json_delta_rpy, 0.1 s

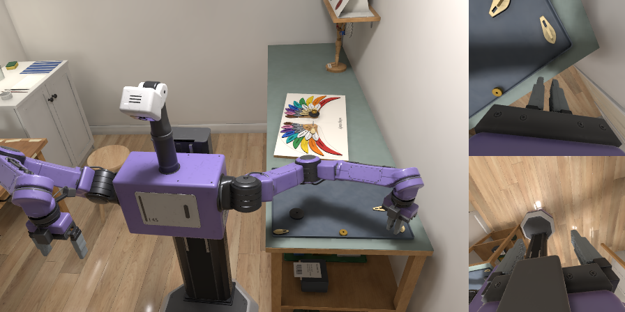R 376 -198 1151, 0 0 -100, 0 -100 0, 94. L 16 735 933, 0 0 -100, 68 74 0, 16. Base. Camera 925 383 1893, -79 -15 -59, -14 99 -6

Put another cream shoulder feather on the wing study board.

{"right": {"position": {"x": 0.4, "y": 0.2, "z": 0.0}}, "left": {"position": {"x": -0.8, "y": -0.4, "z": 0.0}}, "base": {"forward": -0.4, "left": 0.0, "turn_left": -0.2}}
